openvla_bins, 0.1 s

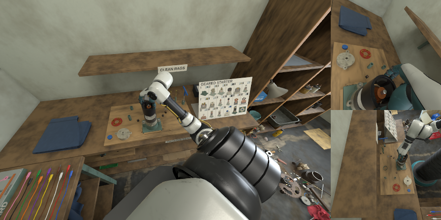R -102 -30 663, 2 65 76, -85 -39 36, 74, tips 16 4 125, 24 93 126, 6 93 125, -10 42 56, -22 42 51. Base. Head -44 49. Camera 724, 0 -66 -75

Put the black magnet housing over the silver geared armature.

128 132 132 128 128 128 157 128 128 128 128 128 128 128 128 128 128 128 128 128 128 128 128 128 128 128 128
